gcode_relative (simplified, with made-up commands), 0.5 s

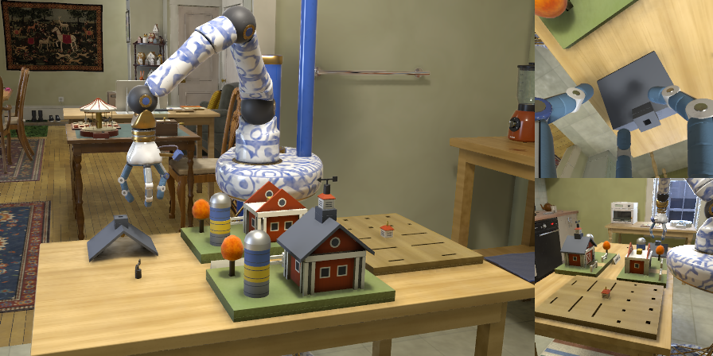R 431 -269 114, 0 1 -100, 79 -61 -1, 68, tips 0 -47 146, 34 20 147, -34 20 147. Base. Camera 1902 88 488, -98 -3 -21, -3 100 2

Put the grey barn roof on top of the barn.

G91 G1 X24.8 Y-46.0 Z-4.2 A-0.3 B0.3 C-20.4 S68.1
